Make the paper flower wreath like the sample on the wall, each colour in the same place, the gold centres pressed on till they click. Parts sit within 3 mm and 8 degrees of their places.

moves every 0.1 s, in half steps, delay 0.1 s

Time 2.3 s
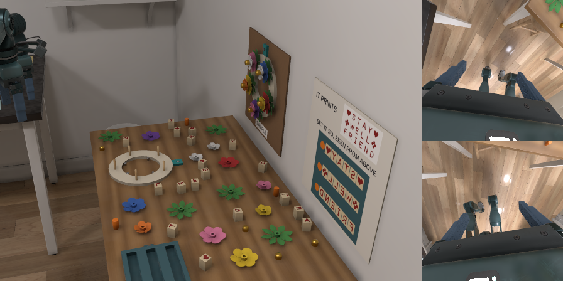C528 R380621514501600500561500421110e386578440 L353645601501600500561500421110e281602618

hold
B502499499
B507495498
B514490495
B521484492
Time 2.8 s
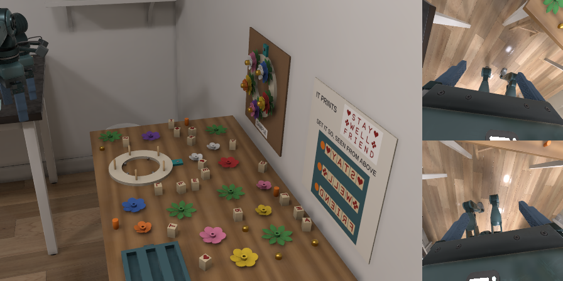C528 R385621513501600500560499420110e389578439 L359645600501600500560500420110e285602618

B528480490
B534476488
B539472486
B542468485
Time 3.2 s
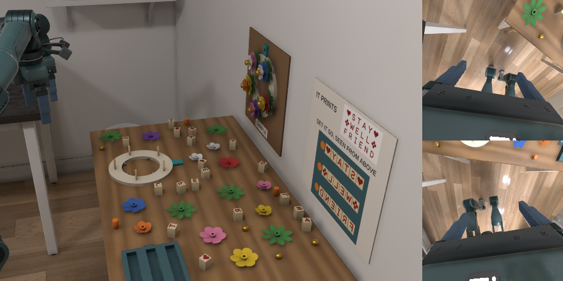C528 R401621510501600500557499418110e404578435 L378645598501600500557500418110e307602618

B546465484
B549464482
B551463481
B552462481
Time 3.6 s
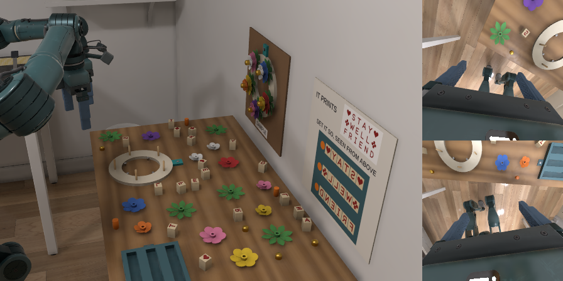C528 R428621503501600500553499415110e427578429 L409645592501600500553500415110e339602616

B552462482
B550463482
B548464483
B545467484
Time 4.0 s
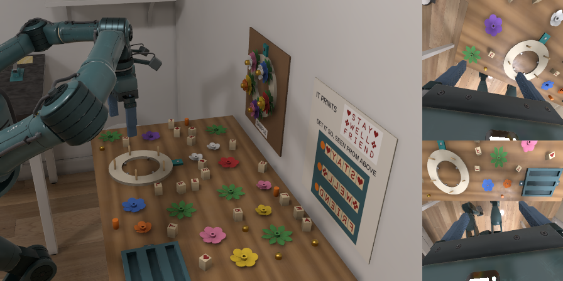C528 R455621495501600500548500412110e450578421 L442645585500600500548500412110e373602613

B541470485
B537473486
B531477489
B525481491
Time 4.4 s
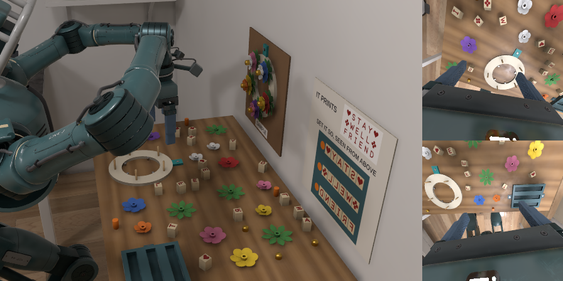C528 R475621488501600500545500410110e467578414 L466645578500600500545500411110e398602609

B519486493
B512492496
B505497498
hold
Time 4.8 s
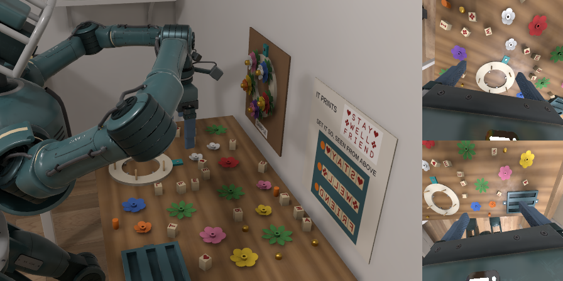C528 R482621485501600500543500410110e473578411 L474645576500600500543500410110e407602607

hold
hold
hold
hold
R508506499500502500460 L501504490500500500460
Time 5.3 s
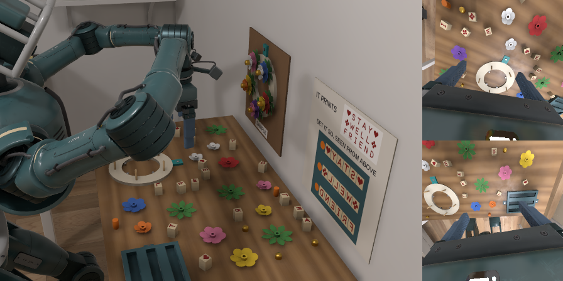C528 R482621485501600500543499410109e473578411 L473645575501600500543500410110e406602607

R520516496500504500460 L502508476500500500460
R538530493500508500460 L506514453500502500460
R553542490500512500460 L509518435500502500460
R567554489500516500460 L511524417500502500460
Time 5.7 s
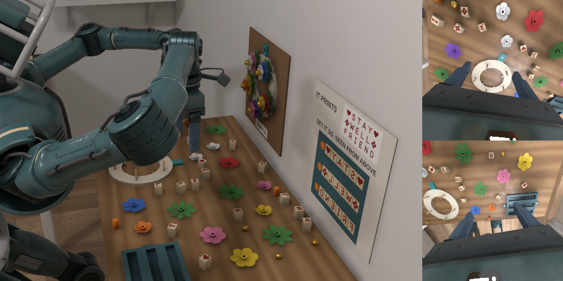C528 R491628484501600500537500407074e475582410 L475648564501600500543500410078e411603605

R577562488500520500460 L512530403500504500460
R583566487500524500460e516526503 L514532397500504500460e552504454
R585566485500526500461e515524507 L514532395500504500460e552502448
R583566485500526498500e517526511 L512532397498504500467e552506444
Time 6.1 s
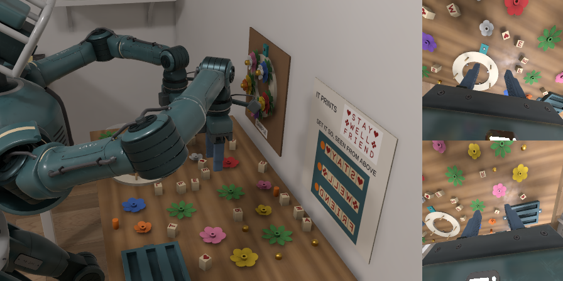C528 R509642481500600500519500402038e479588411 L478655542500600501540500408042e422604595

R583566487500526498500e519530514 L512532397498504500500
R583566487500524498500e520528520 L514530397
R583566487500524498500e520528524 L514532397500504500500
R583566485500524498500e520530528 L514532397
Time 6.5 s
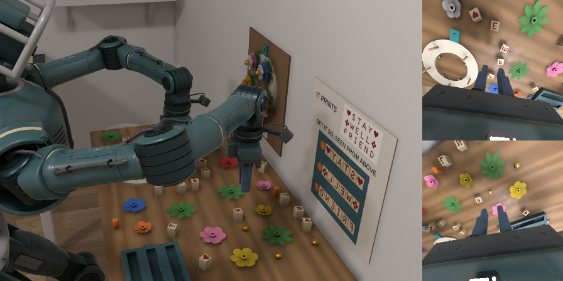C528 R525654478500600499503499400021e483594416 L480661522500600500538500407022e433607580

R581564487502524500500e521532532 L512532401500504500500
R571562490502520500500 L511532411
R557556491500516498500 L510534427498502498500
R536546495500510498500 L506534451498502498500
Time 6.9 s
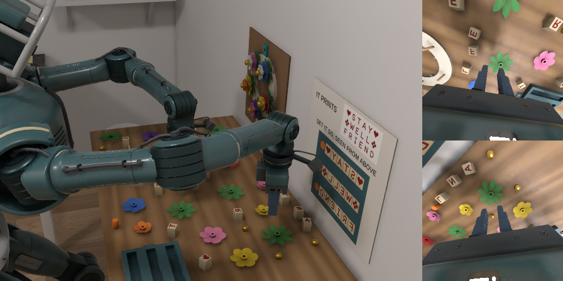C528 R540668475499600500488500401021e487602423 L483668503500600500536500407022e439611564

R518536501500506498500 L502530474
R508524501 L501522490
R502512502 L500514498
R500506500 L500506500
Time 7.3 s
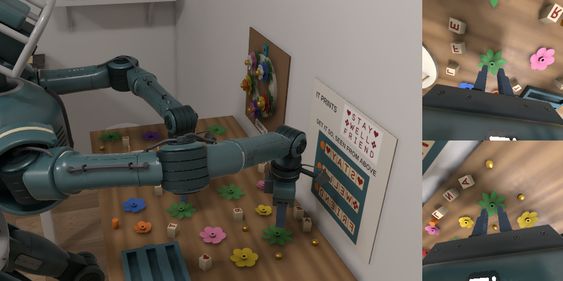C528 R542674475500600500486500401021e488605425 L483674500500600500535500406022e440614561

hold
R500500500
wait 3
L498514500
L496530500
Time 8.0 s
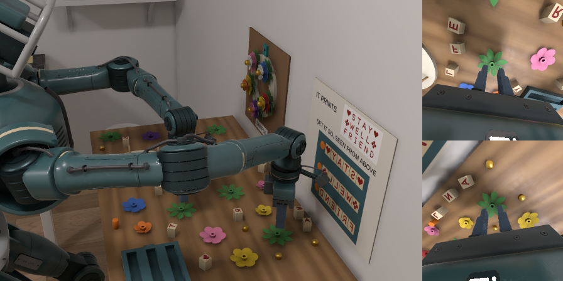C528 R542674475500600500486500401021e488605424 L483675500500600500535500406022e440614561

L496540500
L498540500
L498530500
L500520500
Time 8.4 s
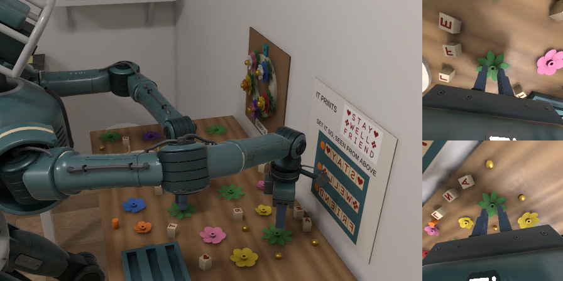C528 R542674475500600500486500401021e488605424 L482683500500600500535500406022e441619562

hold
L500502500
L500502500500500500487
hold
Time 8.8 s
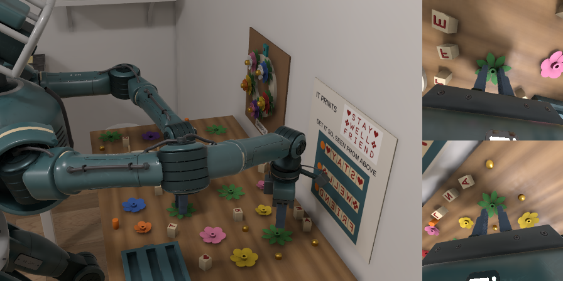C528 R542674475500600500486500401021e488605424 L482684500500600500535500406022e441619562

hold
hold
L500498500
Re500500500 L500490500e500488498
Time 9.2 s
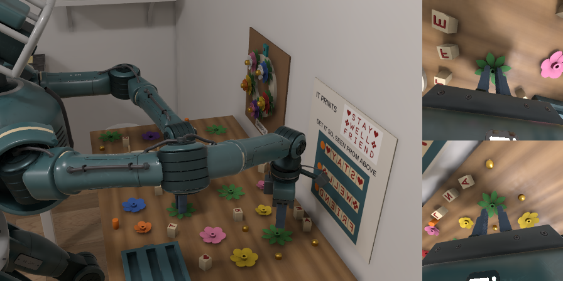C528 R542674475500600500486500401021e488605424 L482683500500600500535500406013e441619562

L500476500
L496454502500498500500
L489438509500496500500
L468438531500492500500
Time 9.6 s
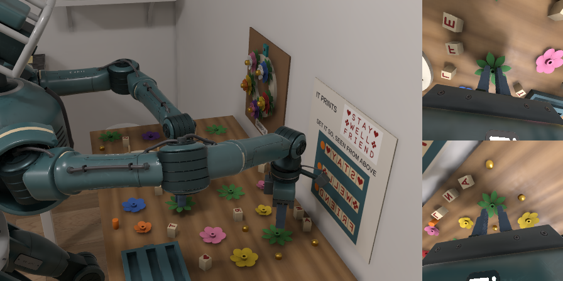C528 R542674475500600500486500401021e488605424 L481675501501600500537500407013e440614563

L446448551500488502500
L431470566500488502500e465472583
L423490570500488502500
L420500573500486502500
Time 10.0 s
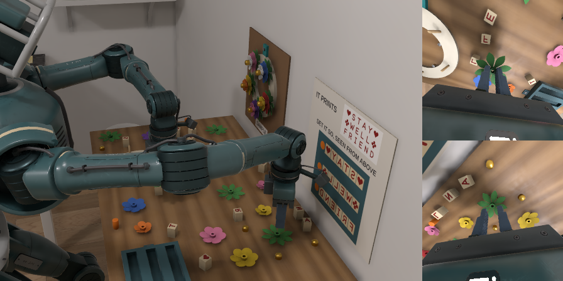C528 R542674475500600500486500401021e488605424 L468667513501600500545499410013e433608580

L420502575502484502500
L420502573502486502500
L420502573500486502500e432494578
L420500575500486502500e424496576
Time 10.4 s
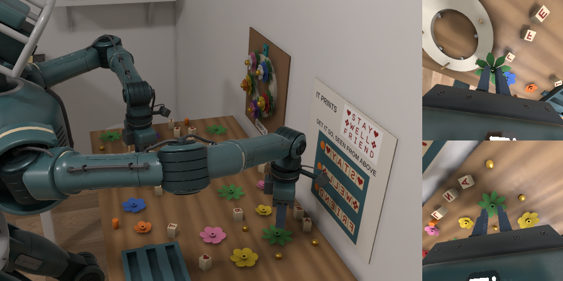C528 R542674475500600500486500401021e488605424 L449668531501600500555499417013e420608597

L420500573500486502500e419498569
L427502564500488502500
L438504555500492502500
L455508542500494502500
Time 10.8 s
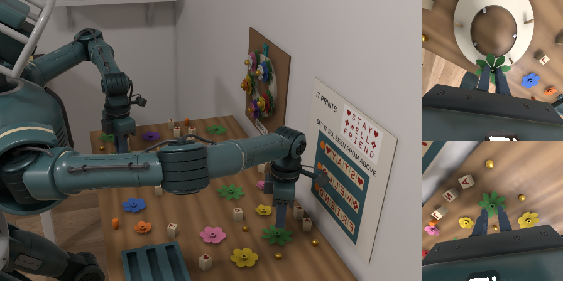C528 R542674475500600500486500401021e488605424 L435668543500600499561499421013e403608611

L468510529
L483512513502498500500
L494510504
L500506500
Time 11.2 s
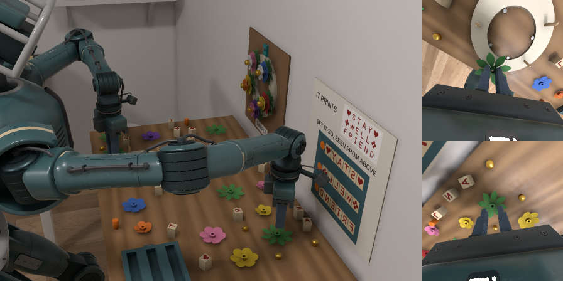C528 R542674475500600500486500401021e488605424 L431670547500600500562500422013e398609614

L500504500
hold
hold
hold
L502504500
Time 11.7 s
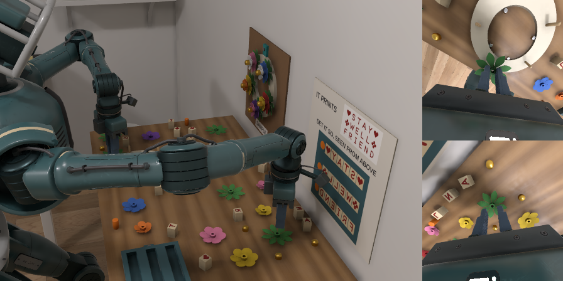C528 R542674475500600500486500401021e488605424 L431671547500600500562500422013e398610614

L502508500
R498504500 L500510500
R498510502 L500510500
R498516502 L500512500
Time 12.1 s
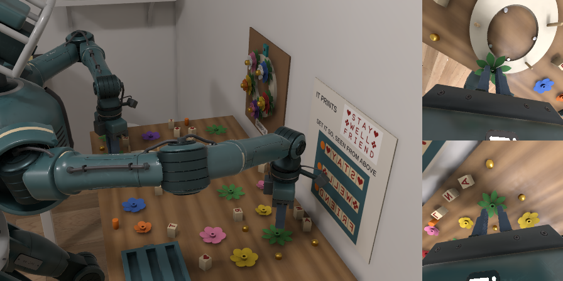C528 R542675476500600500486500401021e488605424 L431673547500600500562500422013e398611614

R498520502 L500514500
R496524500 L500522500
R496526500 L500528500
R498524500 L500530500
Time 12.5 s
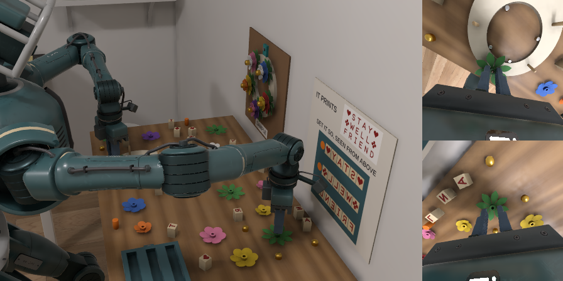C528 R541680476500600500486500401021e489607425 L431678547500600500562500422013e399614614

R500520502 L500528500
R500516502 L500520500
R500512500 L500512500
L500506500
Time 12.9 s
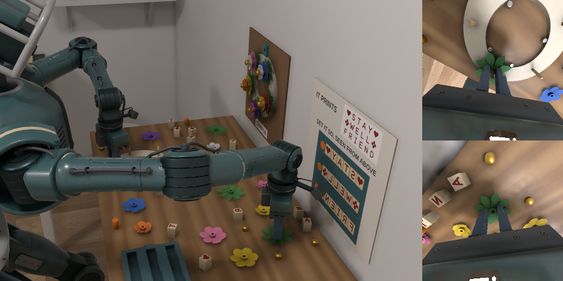C528 R541683476500600500486500401021e489609425 L431682547500600500562500422013e399616614

hold
R500502500500502500488 L500502500500500500510
L500502500500500500508
hold
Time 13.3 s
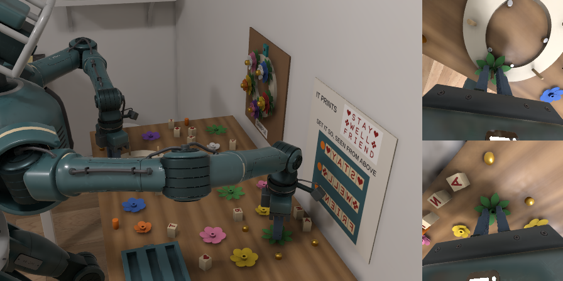C528 R541683476500600500485500401013e489609425 L431682547500600500562500422021e399616614

hold
R500498500
R500490500 L500492500
R500476500 L500478502e498480498
R498454502 L500454504
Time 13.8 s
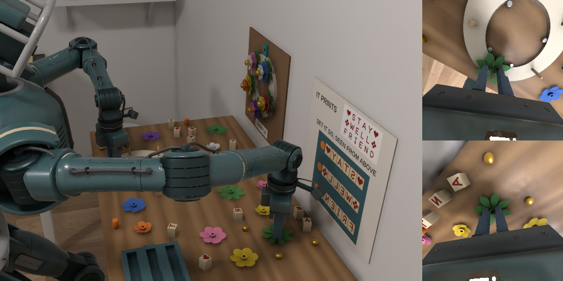C528 R541680476500600500485500401013e489608425 L431678547500600500562500422021e399614614

R491438509e494466496 L505438514500498500540
R470438530500498500500e492460501 L518446547500496500540
R448450550e493462507 L531466582500494500540
R433472564 L536486599498494502536
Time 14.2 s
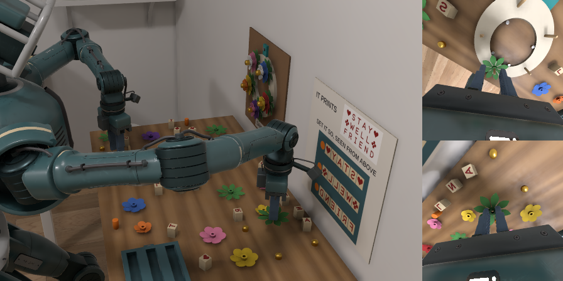C528 R533668484501600500486500401013e487601425 L436668559500600500565500424044e391609617

R425488570 L536496603500492500500
R424500572 L536502603502492500500
R424500572502498502500 L538502603502492500500
R425500570 L538500603500492500500
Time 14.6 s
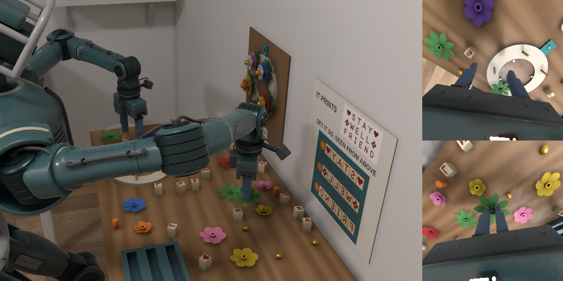C528 R517668499500600500486500401013e488597430 L444668581500600500569500428067e380612620

R426500572e500484546 L538502601500492500500
R424500572 L533510590502494500500
R424500572 L528518576502496500500
R426500572500498500500 L518524549
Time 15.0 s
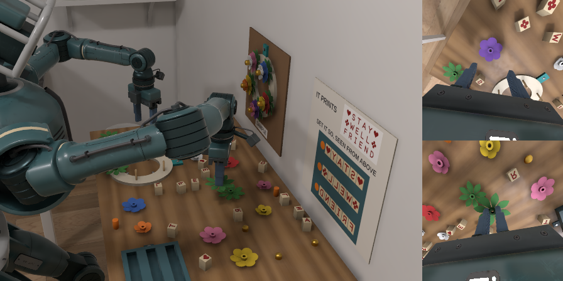C528 R502668513500600500487500401013e487594441 L450670598500600499572500431067e379614620

R424500572 L510528525502498498500
R424500572e487486567 L505524508
R423500570 L502514502
R423500570 L500508500500500500500
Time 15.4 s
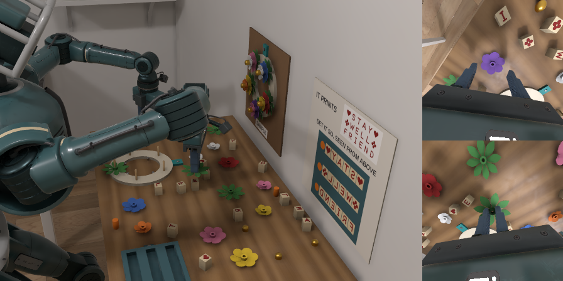C528 R486668528500600500487500401013e485592456 L451675602500600500573500431067e379615620

R425500570500498500500
R433500566
R442502555
R457506542
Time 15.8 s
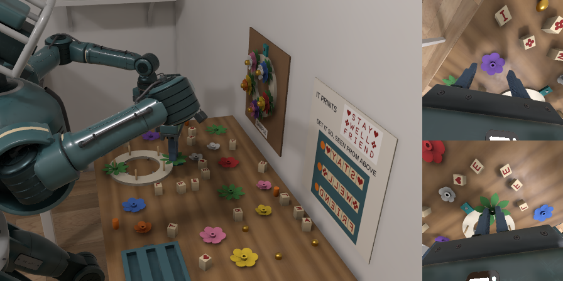C528 R470668543500600499488499401013e481592470 L451675602500600500573500431067e379616620

R472510526
R487510513
R496508504
R500506500
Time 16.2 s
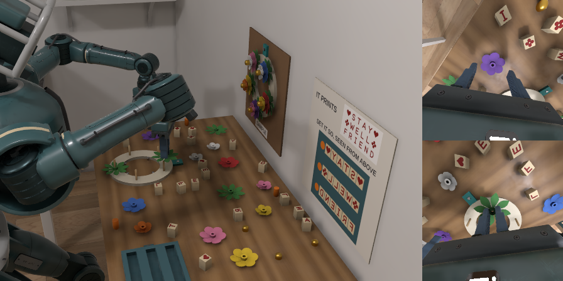C528 R467670546500600500488500401013e479594474 L451675602500600500573500431067e379616620

R500504500
hold
hold
hold
R496504500
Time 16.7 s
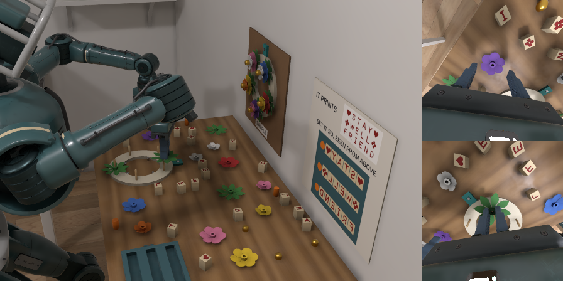C528 R467670546500600500488500401013e479594474 L451675602500600500573500431067e379616620

R492506499
R492506499
R498504500
R500506500 L500504500
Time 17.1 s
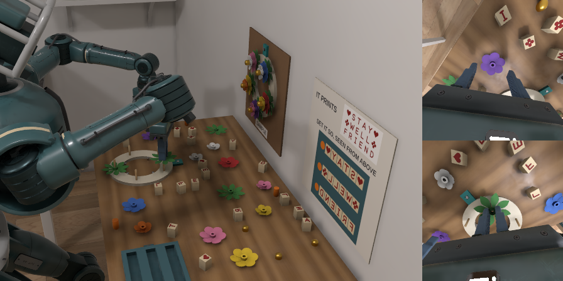C528 R466671545500600500488500401013e479594475 L451675602500600500573500431067e379616620

R500508500 L500508500
R500512500e498500502 L500514500
R500516500e498502504 L500518498e502498500
R500520500e500506504 L500522498
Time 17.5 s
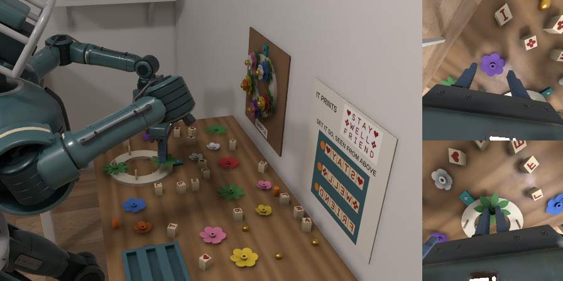C528 R466675545500600500488500401013e479595475 L451679601500600500573500431067e379616620

R500528500 L500522500500498500500
R500530500 L500524500
R500528500 L500522500
R500520500 L500516500
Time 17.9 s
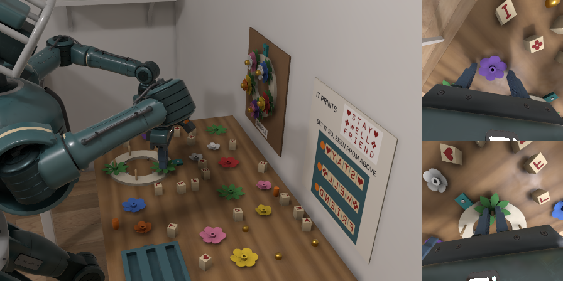C528 R466680545500600500488500401013e479598476 L451683601500600500573500432067e380617620

R500514500 L500510500
L500504500
L500502500
hold
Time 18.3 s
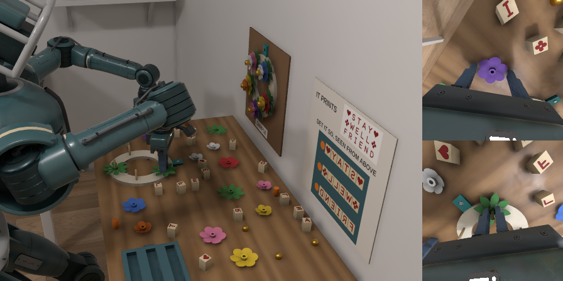C528 R466681545500600500488500401013e479599477 L451684601500600500573500432067e380618620

R500502500500500500510 L500500500500500500488
R500502500500500500508
hold
hold
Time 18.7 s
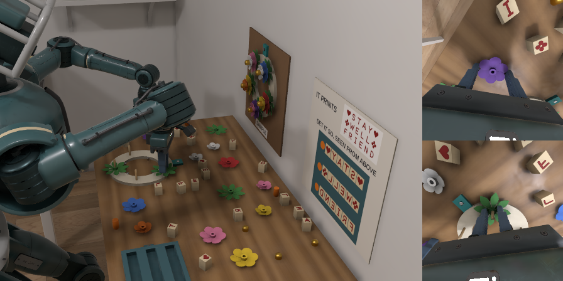C528 R466681546500600500488500401021e479599477 L451684601500600500573500432058e380618620

R500498500 L500494500
R500488500 L500484500
R500468500 L500466498
R502446500 L498444494
R524442494500500498529 L490436473
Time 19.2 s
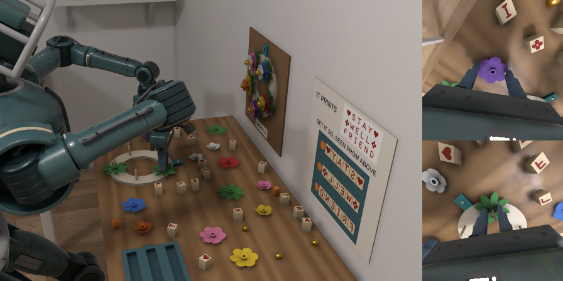C528 R466677546500600500488500401021e479596475 L451679601500600500573500432058e379616620

R559454485500502496500 L479444441
R587474481500504496500 L471464418500502500500
R599490478500504494500 L464484405e508488497
R598498476498504494500 L464496401e520488494
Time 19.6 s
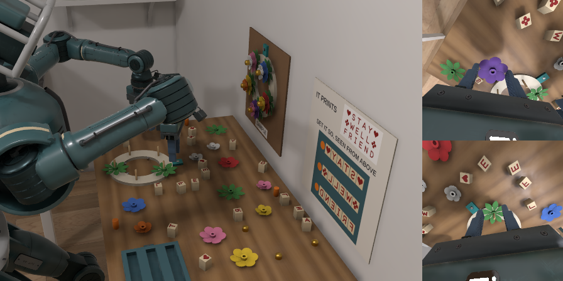C528 R483668542504600500486500401050e482594469 L445669585501600500573500431058e379613620

R598500476497504492500 L464500399e529488492
R600502476499504492500 L462502399
R598502476499504492500 L462500401
R598500476499504492500 L464500405
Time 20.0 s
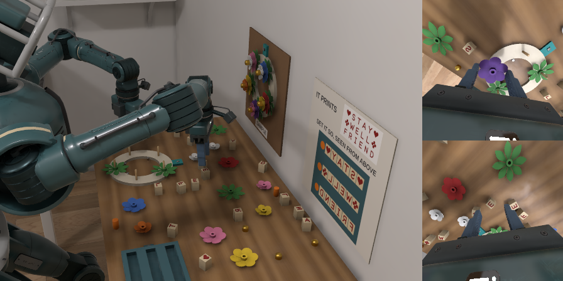C528 R501668537508600499483500401050e484597465 L438669566501600500573500431058e386610618

R599500478499504492500e504514502 L469502414
R601500478499504492500e503516508 L477506434
R599500478499504492500 L484508453
R591504479497504492500 L490510471
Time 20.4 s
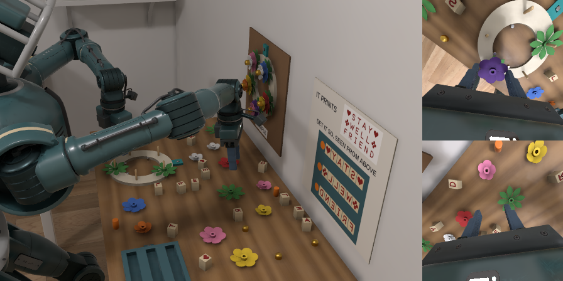C528 R523668532513599498480500402050e485601466 L432669549500600500573500431058e397609614

R581510481498504494500 L495510486500502502500
R559518487500502496500 L500508498
R536526493500502496500
R516524499 L500502500
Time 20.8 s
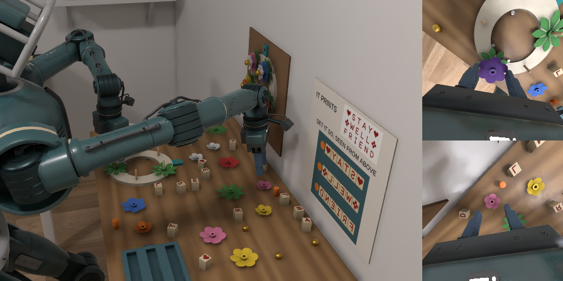C528 R538671529516599496478500402050e485608471 L431671547499600500572501431058e398610614

R506516502
R502510500
hold
hold
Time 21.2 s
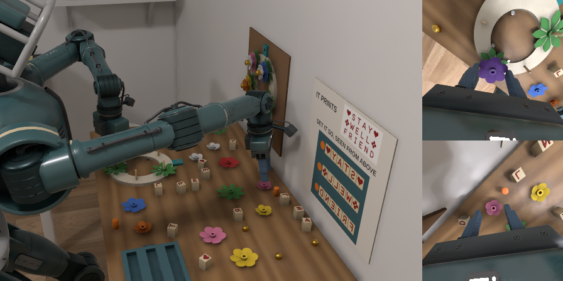C528 R539675528517598496478500403050e484610472 L431671547500600500572500431058e399610614

hold
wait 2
R498504500 L500504500
R496508500 L498506500
R496514500 L498508500
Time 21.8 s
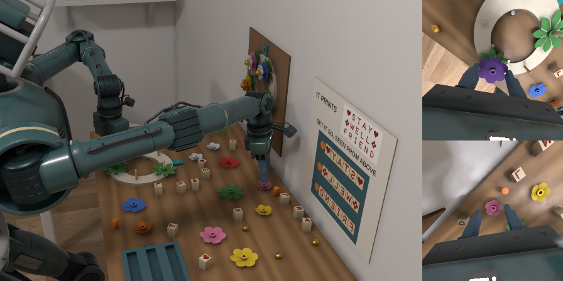C528 R539675528517598496477500403050e485610471 L431672547500600500572500431058e399610614

R498518502 L500508500
R498524502 L500512500
R496526500 L500516500
R496524498 L500522500500500498500
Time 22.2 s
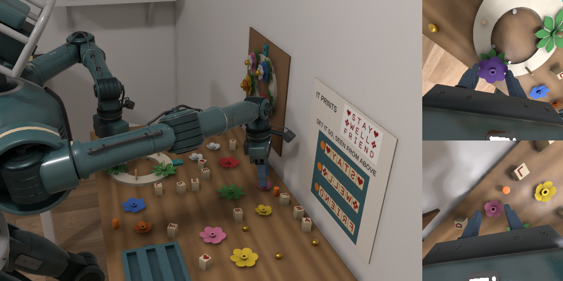C528 R538680529517598496478500403050e485612472 L431675547500600500572500431058e399612614

R500520500 L500528500
R500516500 L500526500
R500510500 L500518500
R500506500 L500508500
